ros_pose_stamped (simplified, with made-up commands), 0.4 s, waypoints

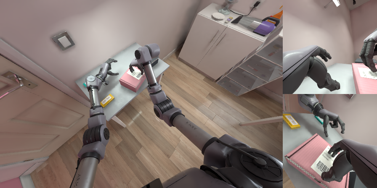R 641 -181 102, -7 -6 -100, 76 64 -9, 62, tips 15 10 124, 24 89 125, 5 86 126, -11 40 66, -27 38 59. L 748 -49 99, 28 -77 -57, -75 19 -63, 78, tips 15 -1 124, 25 -93 126, 5 -93 126, -11 -40 66, -27 -38 59. Base. Camera 216 -25 668, 39 -17 -90, -41 -91 0
right_pose: {position: {x: 0.6406, y: -0.1807, z: 0.1019}, orientation: {x: -0.421, y: -0.906, z: 0.042, w: 0.020}}
right_gripper: {position: 0.0621}
right_thumb: {thumb_x: 0.0150, thumb_y: 0.0101, thumb_z: 0.1243}
right_index: {index_x: 0.0243, index_y: 0.0888, index_z: 0.1253}
right_middle: {middle_x: 0.0050, middle_y: 0.0856, middle_z: 0.1258}
right_ring: {ring_x: -0.0113, ring_y: 0.0402, ring_z: 0.0659}
right_little: {little_x: -0.0271, little_y: 0.0380, little_z: 0.0590}
left_pose: {position: {x: 0.7479, y: -0.0489, z: 0.0987}, orientation: {x: 0.444, y: -0.768, z: 0.455, w: 0.081}}
left_gripper: {position: 0.0775}
left_thumb: {thumb_x: 0.0149, thumb_y: -0.0005, thumb_z: 0.1244}
left_index: {index_x: 0.0247, index_y: -0.0926, index_z: 0.1257}
left_middle: {middle_x: 0.0050, middle_y: -0.0935, middle_z: 0.1256}
left_ring: {ring_x: -0.0113, ring_y: -0.0401, ring_z: 0.0657}
left_little: {little_x: -0.0271, little_y: -0.0379, little_z: 0.0591}
base: {forward: 0.0000, left: 0.0000, turn_left: 0.000}

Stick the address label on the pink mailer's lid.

right_pose: {position: {x: 0.6618, y: -0.1627, z: 0.0870}, orientation: {x: -0.421, y: -0.907, z: 0.000, w: 0.001}}
right_gripper: {position: 0.0583}
right_thumb: {thumb_x: 0.0147, thumb_y: 0.0096, thumb_z: 0.1245}
right_index: {index_x: 0.0236, index_y: 0.0839, index_z: 0.1253}
right_middle: {middle_x: 0.0050, middle_y: 0.0836, middle_z: 0.1253}
right_ring: {ring_x: -0.0114, ring_y: 0.0402, ring_z: 0.0655}
right_little: {little_x: -0.0272, little_y: 0.0380, little_z: 0.0588}
left_pose: {position: {x: 0.7485, y: -0.0484, z: 0.0990}, orientation: {x: 0.443, y: -0.768, z: 0.455, w: 0.081}}
left_gripper: {position: 0.0769}
left_thumb: {thumb_x: 0.0154, thumb_y: -0.0011, thumb_z: 0.1244}
left_index: {index_x: 0.0248, index_y: -0.0924, index_z: 0.1257}
left_middle: {middle_x: 0.0050, middle_y: -0.0939, middle_z: 0.1256}
left_ring: {ring_x: -0.0114, ring_y: -0.0400, ring_z: 0.0658}
left_little: {little_x: -0.0272, little_y: -0.0378, little_z: 0.0586}
base: {forward: 0.0001, left: 0.0002, turn_left: 0.000}
